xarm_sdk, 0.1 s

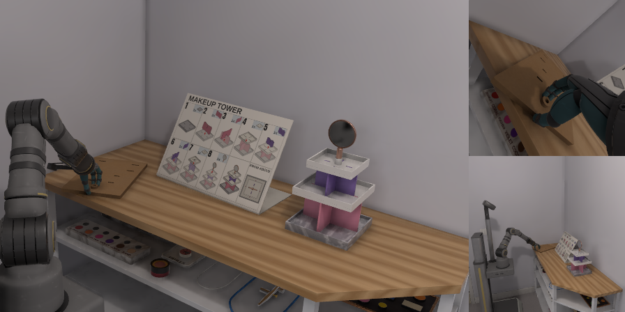R 520 333 19, 17 8 -98, 90 39 19, 37, tips 11 14 104, 18 63 105, 3 65 105. Base. Camera -521 -867 736, 78 51 -36, 57 -82 6
arm.set_servo_cartesian([520.0, 333.3, 19.1, 169.3, -0.3, 113.4])
arm.set_gripper_position(392)
arm.move_thumb(11.1, 14.4, 104.2)
arm.move_index(18.0, 63.0, 105.0)
arm.move_middle(3.5, 65.3, 104.9)
base.move(0.0, 0.0, 0.0)

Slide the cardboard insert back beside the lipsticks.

arm.set_servo_cartesian([532.7, 372.0, 19.5, 168.7, 0.0, 101.9])
arm.set_gripper_position(232)
arm.move_thumb(15.1, 26.3, 102.3)
arm.move_index(17.1, 58.4, 104.5)
arm.move_middle(4.0, 60.3, 103.9)
base.move(-0.1, 0.2, 0.0)
